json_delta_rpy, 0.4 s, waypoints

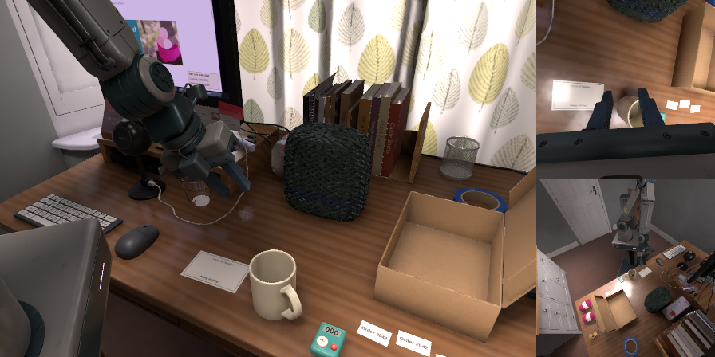R 383 242 204, 49 10 -86, 78 -48 40, 34. Camera 308 -265 524, 22 83 -52, 96 -29 -4

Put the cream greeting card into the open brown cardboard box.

{"arm": {"position": {"x": -37.2, "y": 9.8, "z": -52.4}, "rotation": {"roll": -10.5, "pitch": -4.6, "yaw": -11.2}, "grip": 0.16}}
